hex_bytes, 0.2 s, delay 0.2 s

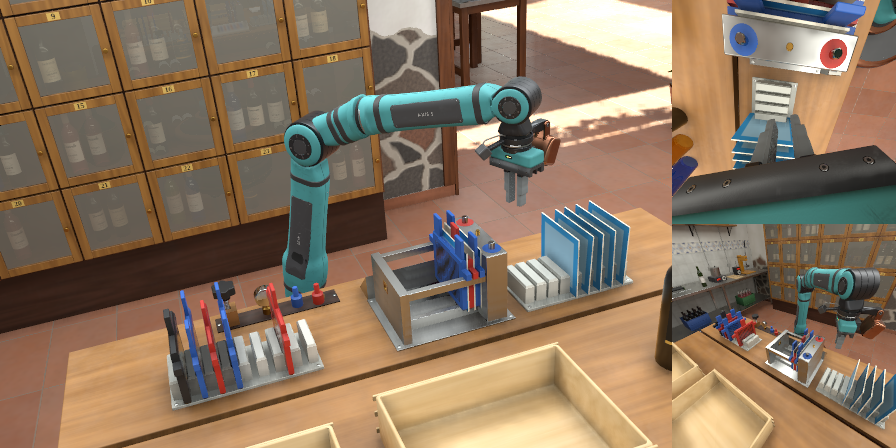R 320 692 1355, 0 100 0, -60 0 80, 20. Base. Camera 1829, -5 46 88, 99 12 0

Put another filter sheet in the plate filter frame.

76168C8367FA8013BAD29800800800
